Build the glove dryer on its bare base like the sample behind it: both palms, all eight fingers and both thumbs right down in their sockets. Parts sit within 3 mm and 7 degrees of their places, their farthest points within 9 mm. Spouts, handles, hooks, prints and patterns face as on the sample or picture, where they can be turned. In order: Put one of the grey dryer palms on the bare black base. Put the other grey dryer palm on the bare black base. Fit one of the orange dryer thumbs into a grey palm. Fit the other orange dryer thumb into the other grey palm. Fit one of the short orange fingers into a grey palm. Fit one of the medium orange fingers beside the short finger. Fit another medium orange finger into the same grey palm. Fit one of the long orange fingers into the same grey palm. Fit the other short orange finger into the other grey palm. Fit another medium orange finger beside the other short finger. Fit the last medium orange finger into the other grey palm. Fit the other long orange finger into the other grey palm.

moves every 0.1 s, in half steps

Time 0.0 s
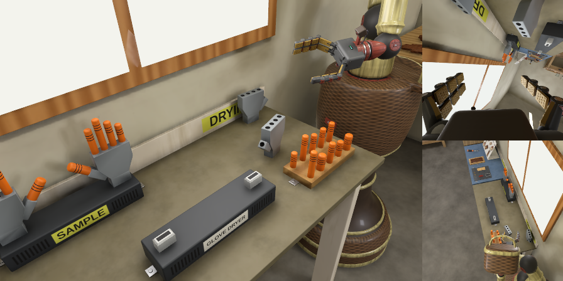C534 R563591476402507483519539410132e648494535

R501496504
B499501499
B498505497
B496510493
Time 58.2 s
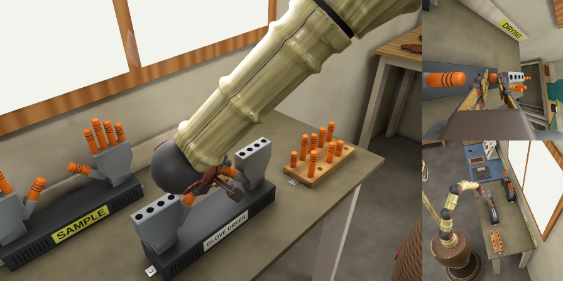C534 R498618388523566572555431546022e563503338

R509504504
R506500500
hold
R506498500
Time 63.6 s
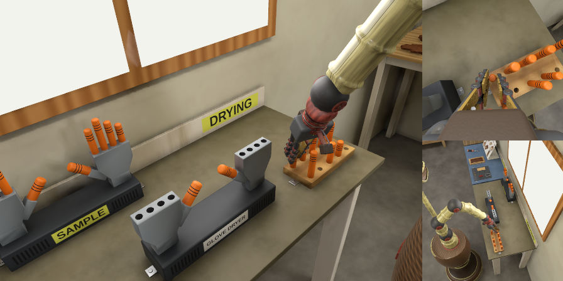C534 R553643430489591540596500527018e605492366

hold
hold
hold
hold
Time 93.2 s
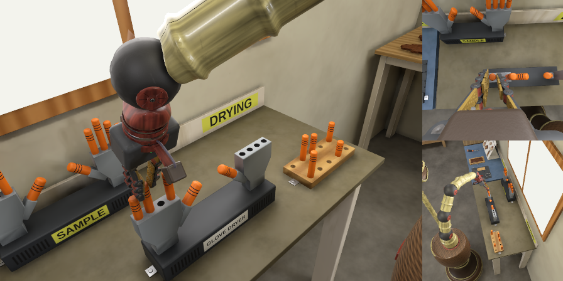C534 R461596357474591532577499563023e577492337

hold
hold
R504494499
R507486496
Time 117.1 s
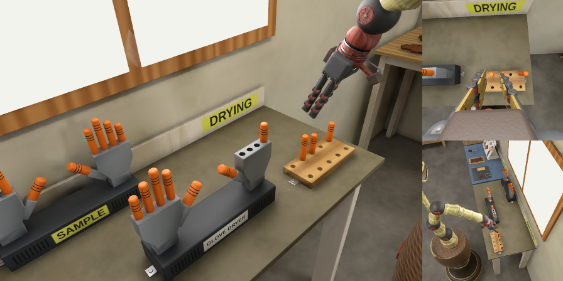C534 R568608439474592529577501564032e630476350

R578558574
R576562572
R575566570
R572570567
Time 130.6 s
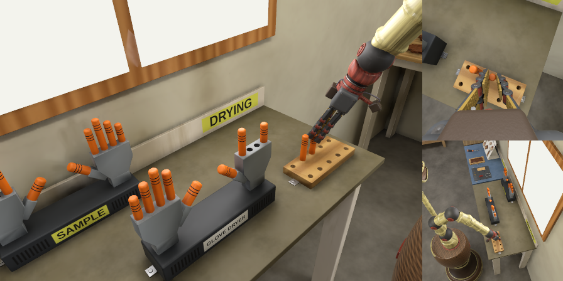C534 R573636446465592518545500589017e624491373

hold
hold
R502492499
R502480499
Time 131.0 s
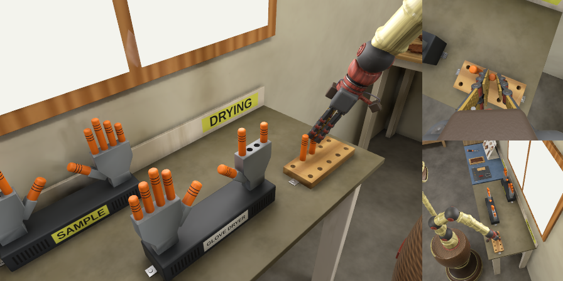C534 R573636446465592518545500589017e624491373

R501462496
R498442486500502500500
R494428471500506500500
R487422445500510500500
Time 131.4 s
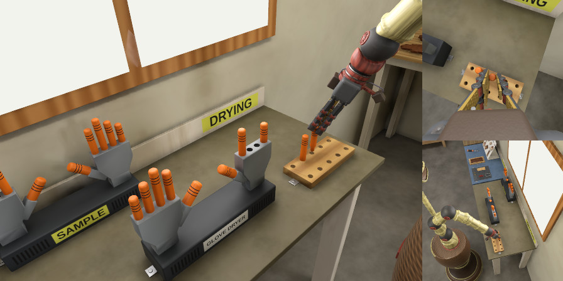C534 R572626444465592519546500589017e626485366

R481424422500512500500
R473426410498514501500
R467430410498516501500
R459434412498516501500
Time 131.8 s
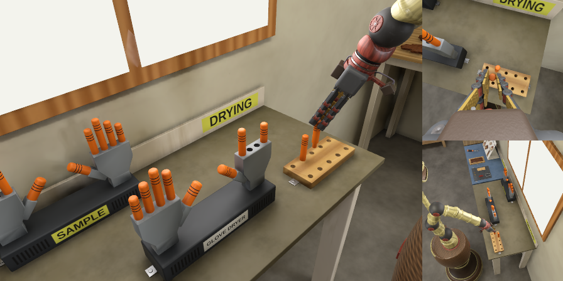C534 R567611427467592523555499583017e632477348

R450436416498516501500
R441436421498518501500
R430436428498518501500
R420438437498518501500
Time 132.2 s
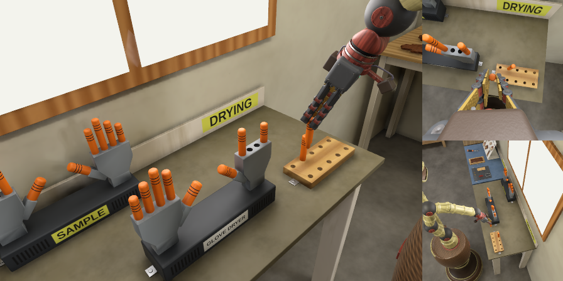C534 R555599412471592527565498576017e639474338

R411444448496516501500
R401450463497516503500
R397460481499514502500
R398472499499512502500
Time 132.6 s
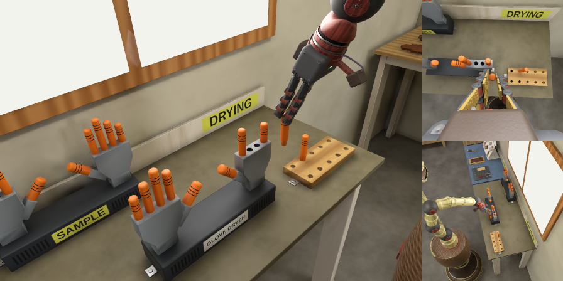C534 R536589404474592530573499568017e634473341

R414486511499510502500
R443498518499508502500
R472504518501504502500
hold
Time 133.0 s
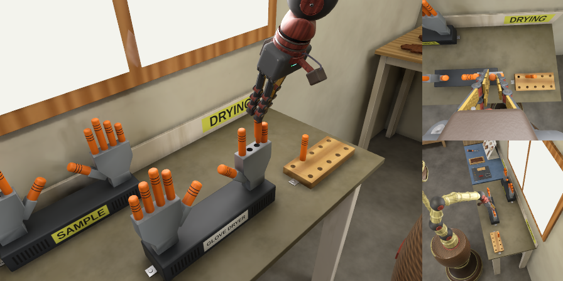C534 R522589407475592530577500564017e623474346

hold
hold
hold
hold
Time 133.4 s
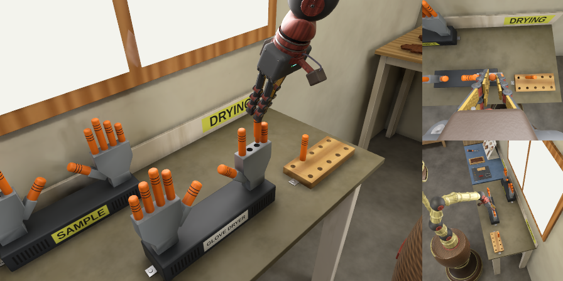C534 R522589407475592531577500564017e623474346

R501498502
hold
R503496503
hold
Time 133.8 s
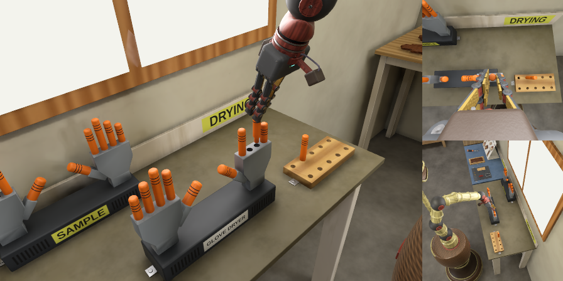C534 R522589408475592531577500564017e622474346

hold
hold
R504504499
R504512499
R504518499
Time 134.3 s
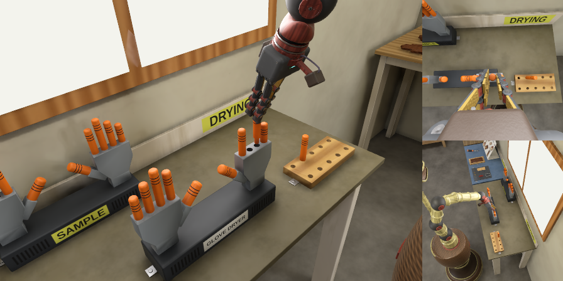C534 R522590408475592530577500564017e622475347

R504520499
R504520499
R504522499
R504526499
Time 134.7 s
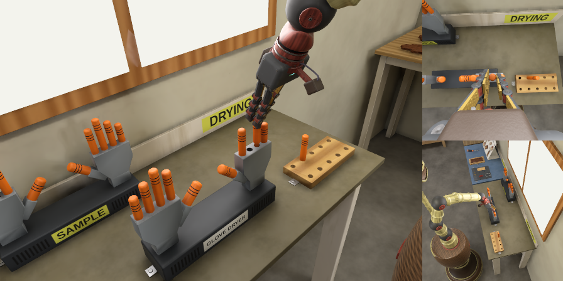C534 R522594407475592531577500564017e620475347

R504530499
R504524501
hold
R506508498
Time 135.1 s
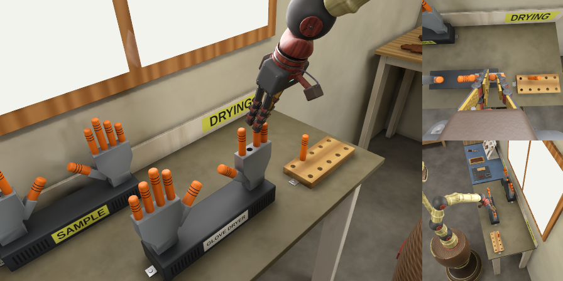C534 R522596408474591531577500564017e619476348

R504502499
R504500499
hold
hold
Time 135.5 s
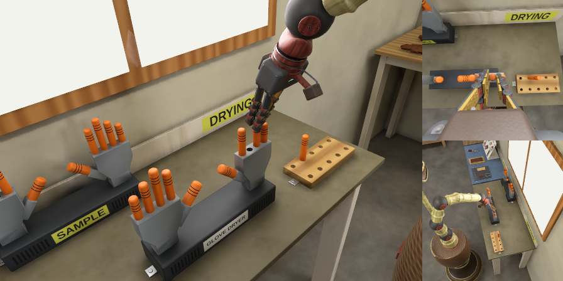C534 R522596408475592531577500564017e619476348

R504496499
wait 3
R504496499500500500515
hold
hold
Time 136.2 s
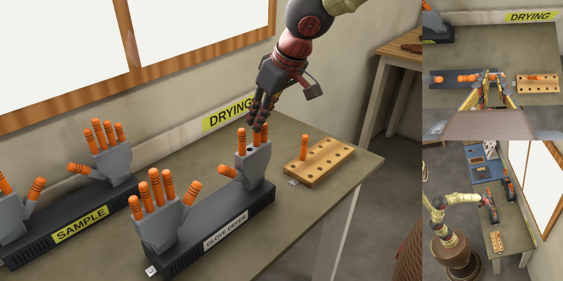C534 R522596407475592531577500564019e619476348

hold
hold
hold
R504494499
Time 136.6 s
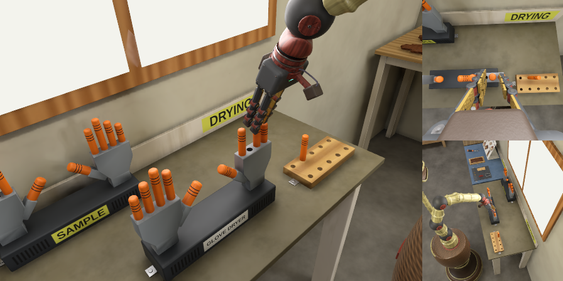C534 R522596407475592531577500564032e619476348

R509484495
R517474493
R526464495499498502500
R541470505
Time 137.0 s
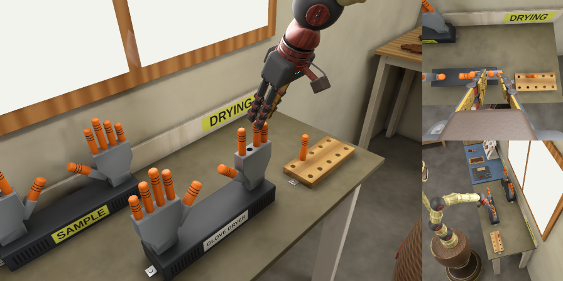C534 R525591406474592530576501564032e624475346

R557494528500494500500
R573522548499492498500
R577542562499490498500
R578552564500490500500
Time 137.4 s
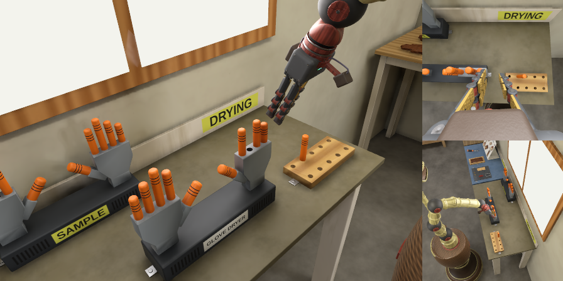C534 R539596416472592528573501569032e629474345

R576558564502490499500
R573562563502490499500
R571566561502488499500
R566570560502488499500
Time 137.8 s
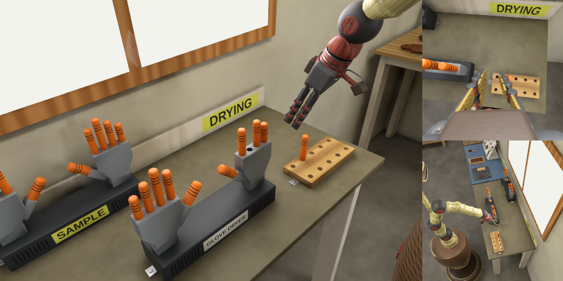C534 R553610429470592526567501574032e626476351

R566574559502490499500
R556576553502492499500
R542576538502494499500
R524568520
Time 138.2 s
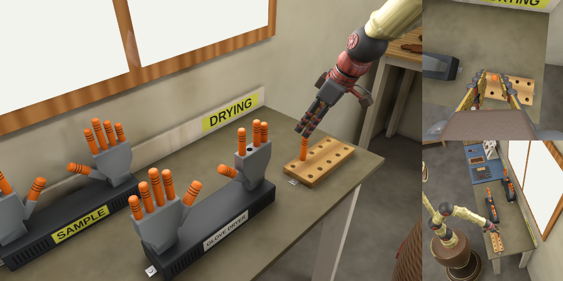C534 R562625438469592524563501578032e623482362

R512552505
R504530499
R501512498
hold
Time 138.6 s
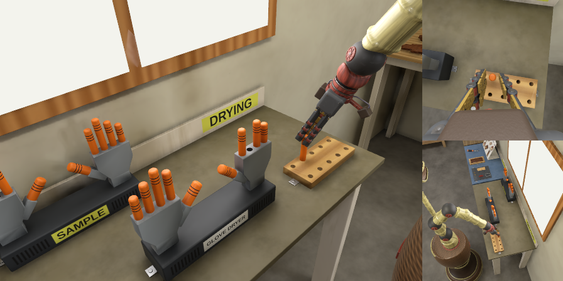C534 R563631438469592525563500578032e621486366

hold
R502498499
hold
R502498499500498500478
hold
R502496499500500500500
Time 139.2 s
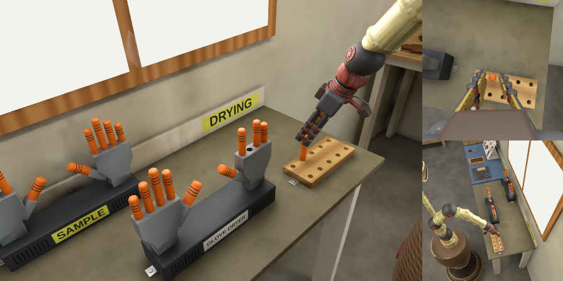C534 R563631438469592525562500578032e621486366

hold
hold
hold
hold
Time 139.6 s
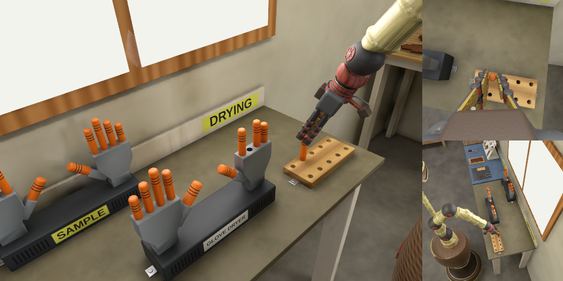C534 R563631438469592525562500578018e621486366

hold
hold
hold
R502492499
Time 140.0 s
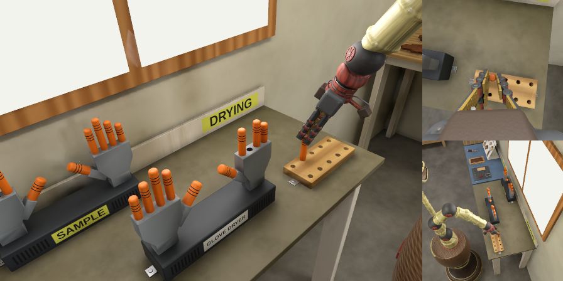C534 R563631438469592525562500578017e621486366

R502482499
R501464498
R500442492
R492426479500502500500
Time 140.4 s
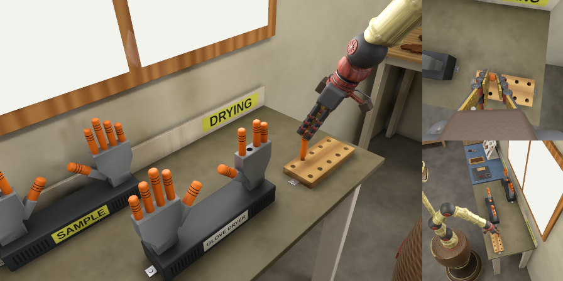C534 R563625438469592525562500578017e622483363

R483416459500506500500
R471416442500508500500
R462416430498508501500
R457422427498506501500
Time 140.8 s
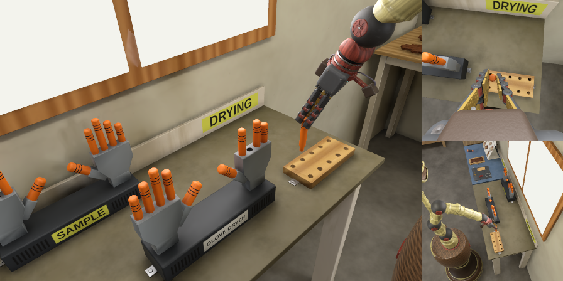C534 R557609428470592527566499575017e629475350

R455426425498508501500
R453428426498508501500
R448430425498508501500
R442434427498508501500
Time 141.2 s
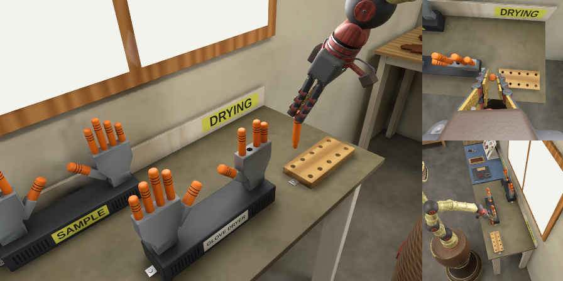C534 R548595413472592529570499571017e636473340

R435436431498508501500
R427442437498508501500
R417450446496508501500
R411466464496506501500
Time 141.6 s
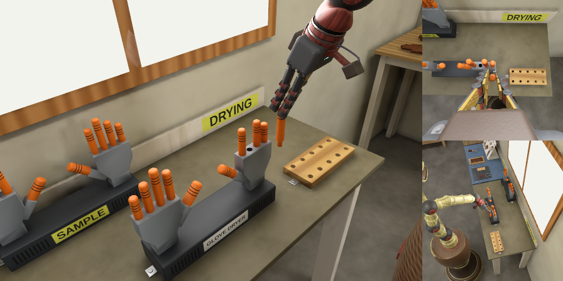C534 R533583401474592530575499567017e635472340

R414488495499506502500
R428506518
R455514525501502502500
R479508520501502502500
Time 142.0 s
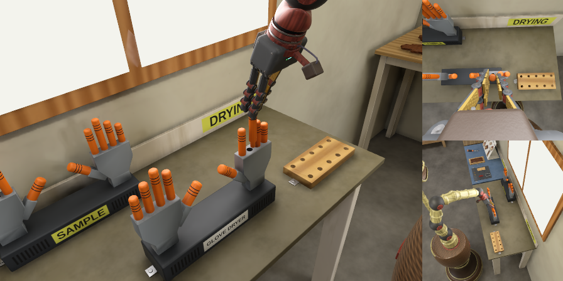C534 R518583402475592530577500564017e623474345

R496502509
hold
hold
hold
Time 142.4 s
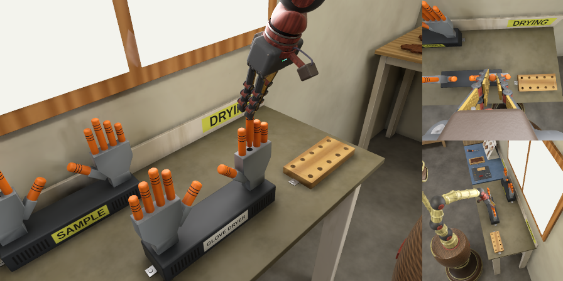C534 R517584403475592531577500564017e622474346

R502506501
R503514503
R504518501
R504518499
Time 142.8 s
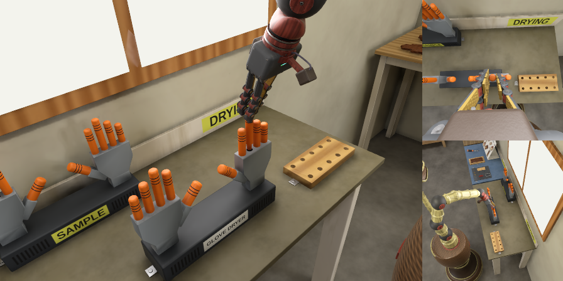C534 R517587404475592531577500564017e620474346

R504518499
R504522499
R504526499
R504530499
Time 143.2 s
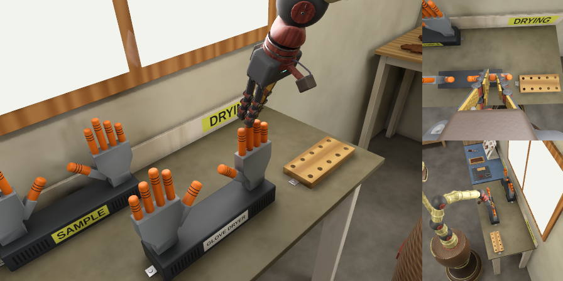C534 R517590404474591531577500564017e619475347

R504526499
hold
R506508498
R506502498
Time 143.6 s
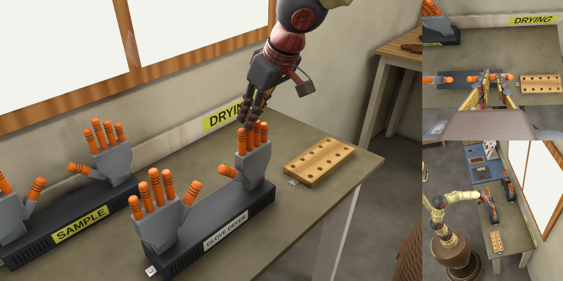C534 R517592403474591531577500564017e618475347

R506500498
hold
hold
R506496498500500500540
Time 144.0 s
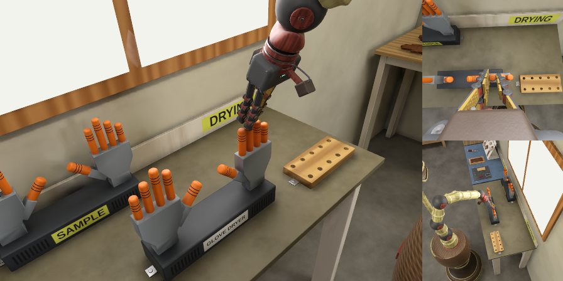C534 R517592403474592531577500564017e618475347

R506494498500500500540
R506494500500500500540
R504494501498500501540
R504494501500500500540
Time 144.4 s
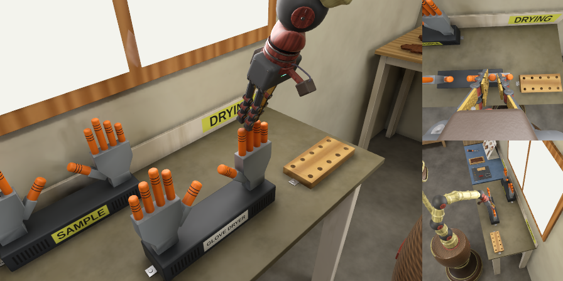C534 R517591403474592531577500564024e619475347

R504496499500500500540
R504498499500500500540
R504496499500500500540
R505486496500500500540
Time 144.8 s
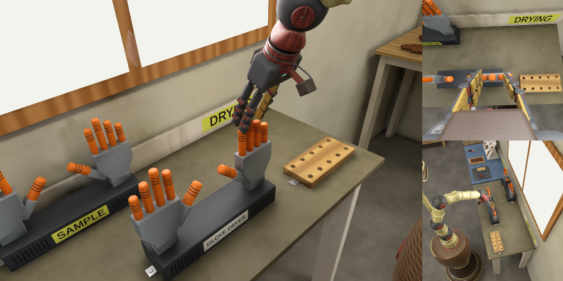C534 R517591403475592531577500564059e619475347

R512472490500500500540
R523454477500500500540
R537444461500500500540
R552442442500500500540
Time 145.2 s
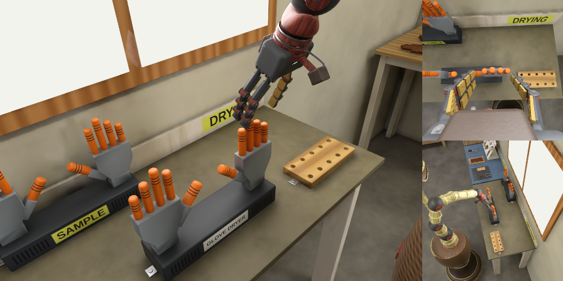C534 R522583398474592531577500564094e626473343

R565450428500500500540
R566460424500500500533
R559470430
R546480448498500499500
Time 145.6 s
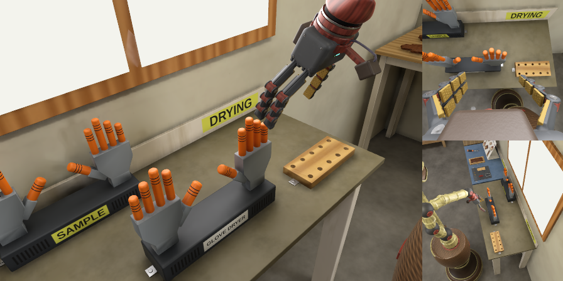C534 R534575383474591532577500564129e644472337

R531488469
R515494486
hold
hold
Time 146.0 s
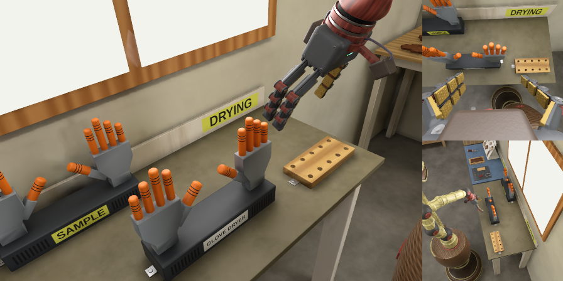C534 R536575380474592531577500564132e649473336

hold
hold
hold
R504496499
R506496498
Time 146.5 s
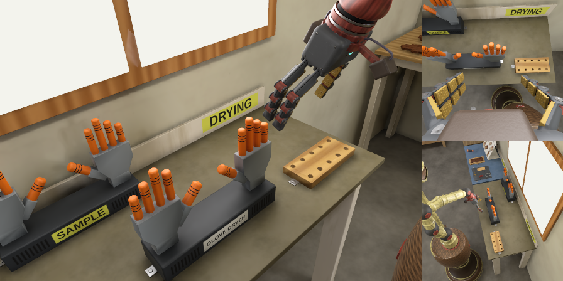C534 R536574380474592531577500564132e649473336

hold
hold
R504496499
hold
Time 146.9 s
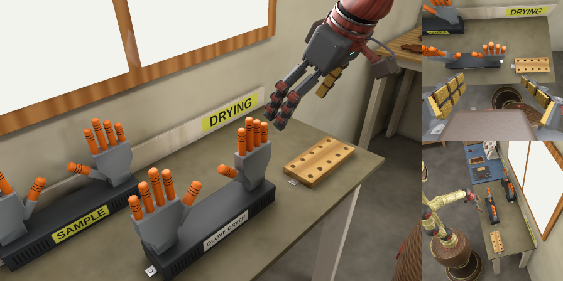C534 R537574380474592531577500564132e649473336

hold
hold
hold
hold
